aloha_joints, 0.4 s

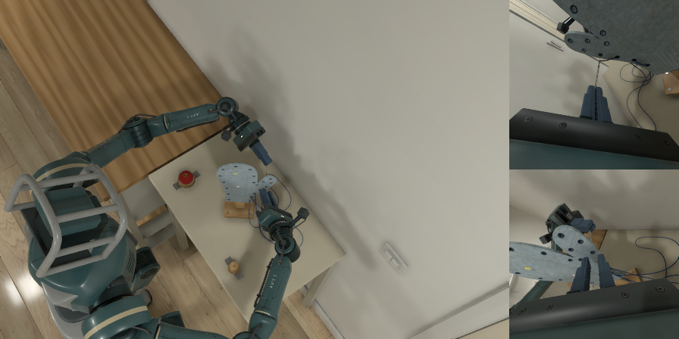R joints 84 39 -91 83 -27 36 -27, 569 -21 209, 18 93 -31, 62 -35 -70, 15. L joints 60 26 -39 64 -69 67 -135, 623 79 210, 19 -94 -29, -36 21 -91, 1. Torso joints 402. Base. Camera 205 -553 1754, 22 36 -91, 89 -45 3
[1.041, 0.457, -0.674, 1.123, -1.205, 1.175, -2.357, 0.01, 1.470, 0.681, -1.590, 1.444, -0.472, 0.636, -0.467, 0.13, 0.402, 0.000, 0.000, 0.000]

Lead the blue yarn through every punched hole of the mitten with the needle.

[1.032, 0.456, -0.681, 1.155, -1.214, 1.154, -2.335, 0.00, 1.470, 0.676, -1.590, 1.438, -0.473, 0.636, -0.467, 0.13, 0.402, 0.000, 0.000, 0.000]
